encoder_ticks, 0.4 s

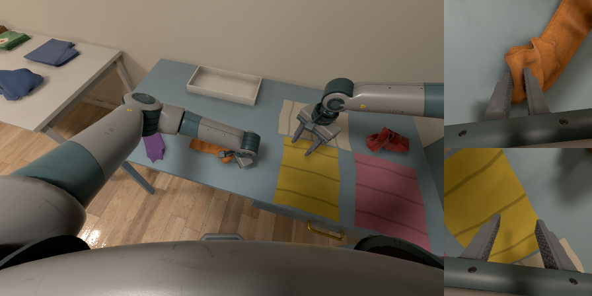R joints 86 57 -108 119 -103 72 -59, 502 -314 988, 1 0 -100, 84 55 1, 60. L joints 67 2 -111 91 48 -83 40, 534 -46 839, 31 17 -93, 82 45 36, 20. Torso joints 873. Base. Head 0 58. Camera 125 -3 1583, 53 0 -85, 0 -100 0
3021,2700,821,3397,871,2869,1374,60,2814,2070,779,3082,2598,1104,2507,20,873,0,0,2048,2048,2707

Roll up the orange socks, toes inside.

3021,2700,821,3396,872,2869,1373,60,2815,2078,784,3077,2604,1117,2495,7,872,0,0,2048,2050,2707
